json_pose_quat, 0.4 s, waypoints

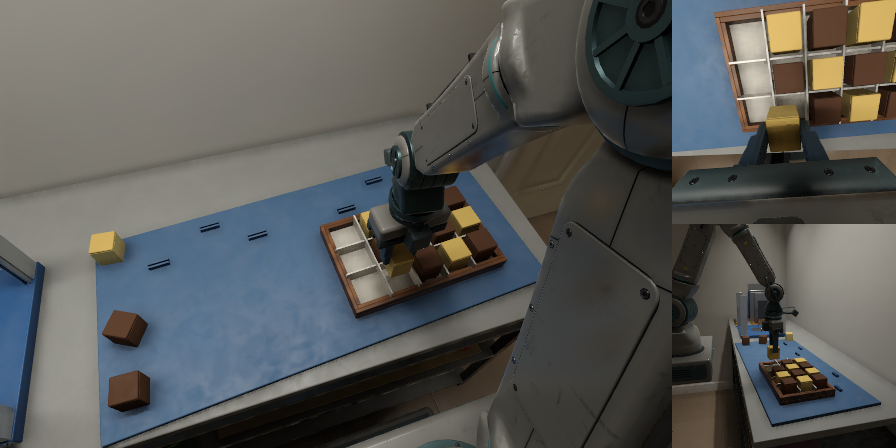R 414 -75 133, 0 0 -100, 3 -100 0, 38. Base. Camera 130 134 696, 54 -18 -82, -31 -95 1
{"arm": {"position": [0.414, -0.075, 0.133], "rotation": [0.002, -1.000, -0.016, -0.002], "gripper": 0.038}, "base": [0.000, 0.000, 0.000]}

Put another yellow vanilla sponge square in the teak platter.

{"arm": {"position": [0.414, -0.087, 0.126], "rotation": [-0.001, -1.000, -0.022, -0.003], "gripper": 0.036}}
